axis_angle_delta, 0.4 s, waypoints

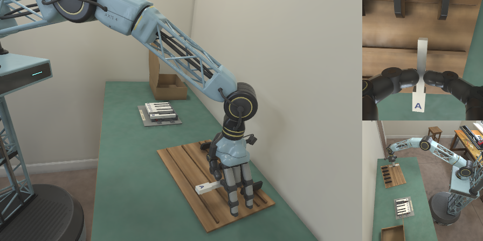R 955 -59 76, 1 0 -100, 60 -80 0, 5, tips 0 -17 159, 30 99 175, 0 11 160, -30 106 171. Base. Camera 879 -593 555, -12 87 -47, 98 18 10

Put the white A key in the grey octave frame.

position: -4.0 6.3 2.7; rotation: 0.56 0.12 -0.82 1.3; gripper: 0.0; thumb: 0.0 0.8 -0.4; index: 0.0 -0.4 0.1; middle: 0.0 -1.2 -0.7; ring: 0.0 -0.5 0.3
base: 0.0 0.0 0.0
